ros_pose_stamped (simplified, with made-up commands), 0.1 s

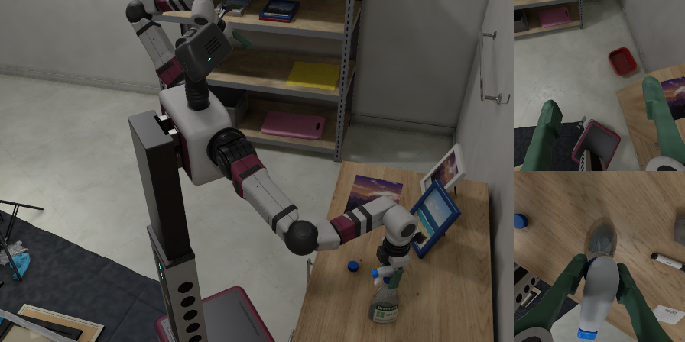R 349 -579 1046, -1 0 -100, -24 -97 0, 32. L 301 296 1359, 57 22 -80, 65 -71 27, 100. Camera -368 -1284 2242, 32 69 -65, 89 -45 -3
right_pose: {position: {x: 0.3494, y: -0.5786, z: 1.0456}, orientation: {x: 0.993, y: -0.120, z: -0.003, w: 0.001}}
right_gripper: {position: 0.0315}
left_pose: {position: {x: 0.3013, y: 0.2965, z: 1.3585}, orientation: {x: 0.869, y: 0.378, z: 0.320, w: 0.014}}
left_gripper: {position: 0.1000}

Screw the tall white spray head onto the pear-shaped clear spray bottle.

right_pose: {position: {x: 0.3494, y: -0.5791, z: 1.0456}, orientation: {x: 0.993, y: -0.121, z: -0.003, w: 0.001}}
right_gripper: {position: 0.0000}
left_pose: {position: {x: 0.3010, y: 0.2960, z: 1.3586}, orientation: {x: 0.869, y: 0.378, z: 0.320, w: 0.013}}
